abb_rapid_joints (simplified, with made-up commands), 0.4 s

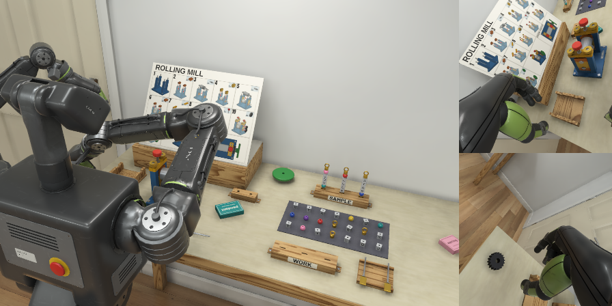R joints 108 -2 -96 107 71 -46 29, 321 214 131, 28 6 -96, 1 100 7, 34, tips 15 13 124, 15 81 125, 7 43 74, -10 40 66, -21 40 59. L joints 96 63 -60 101 102 -87 -2, 454 262 272, 0 0 -100, -71 70 0, 35, tips 15 -22 124, 24 -71 125, 6 -72 125, -10 -40 66, -21 -39 59. Torso joints 368. Base. Camera -484 -546 821, 81 29 -51, 35 -94 2
T_ROB_R: MoveAbsJ [107.6,-2.2,-96.5,106.9,70.7,-46.1,29.2], v10, fine, tool0;
T_ROB_R: g_MoveTo 34.4;
T_ROB_R: Set_thumb [14.6,12.6,124.0];
T_ROB_R: Set_index [14.9,81.0,125.3];
T_ROB_R: Set_middle [6.7,43.1,74.4];
T_ROB_R: Set_ring [-9.7,40.2,65.9];
T_ROB_R: Set_little [-21.1,39.6,59.4];
T_ROB_L: MoveAbsJ [96.0,62.6,-60.0,101.3,102.3,-87.1,-1.6], v10, fine, tool0;
T_ROB_L: g_MoveTo 34.6;
T_ROB_L: Set_thumb [15.2,-21.8,124.4];
T_ROB_L: Set_index [23.9,-71.2,125.0];
T_ROB_L: Set_middle [6.4,-71.7,125.1];
T_ROB_L: Set_ring [-9.7,-40.1,65.6];
T_ROB_L: Set_little [-21.0,-39.4,59.2];
Set_torso [368.1];
Set_base [0.0,0.0,0.0];

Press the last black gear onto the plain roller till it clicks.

T_ROB_R: MoveAbsJ [94.2,-8.1,-95.0,103.5,59.5,-55.3,23.4], v200, fine, tool0;
T_ROB_R: g_MoveTo 34.6;
T_ROB_R: Set_thumb [14.7,12.4,124.0];
T_ROB_R: Set_index [15.0,80.8,125.3];
T_ROB_R: Set_middle [6.7,43.1,74.5];
T_ROB_R: Set_ring [-9.7,40.1,65.5];
T_ROB_R: Set_little [-20.9,39.5,59.4];
T_ROB_L: MoveAbsJ [96.3,62.4,-60.0,101.1,102.3,-87.4,-1.4], v10, fine, tool0;
T_ROB_L: g_MoveTo 35.0;
T_ROB_L: Set_thumb [15.1,-22.0,124.4];
T_ROB_L: Set_index [23.9,-71.6,125.0];
T_ROB_L: Set_middle [6.3,-71.8,125.1];
T_ROB_L: Set_ring [-9.8,-40.1,65.7];
T_ROB_L: Set_little [-20.8,-39.4,59.3];
Set_torso [365.6];
